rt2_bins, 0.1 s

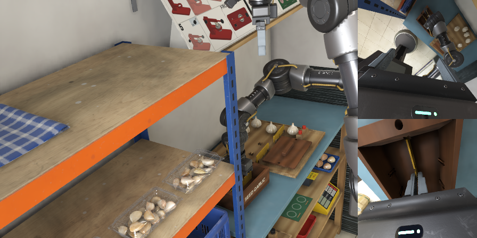R 552 -89 891, 0 0 -100, 98 -17 0, 6. L 426 -42 1463, 0 0 -100, 34 -94 0, 110. Base. Camera 53 1015 1811, 49 -75 -45, -86 -49 -12

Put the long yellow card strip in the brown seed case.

0 128 128 128 128 128 128 214 128 128 128 128 128 128 0 128 128 128
